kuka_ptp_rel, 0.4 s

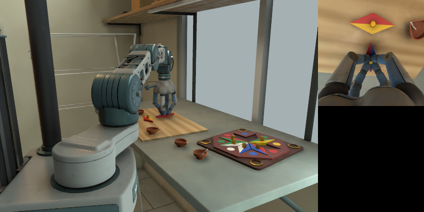R joints -63 -6 64 37 1 76 -1, 334 665 42, 2 5 -100, 34 94 5, 9, tips 0 -15 157, 14 0 157, 0 14 158, -14 0 157. Torso joints 585. Base. Camera 175 -570 368, 10 97 -23, 99 -11 -2

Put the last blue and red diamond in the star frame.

PTP_REL {A1 3.51, A2 -0.52, A3 -10.69, A4 13.84, A5 1.09, A6 -2.59, A7 8.61}
GRIP(0.0)
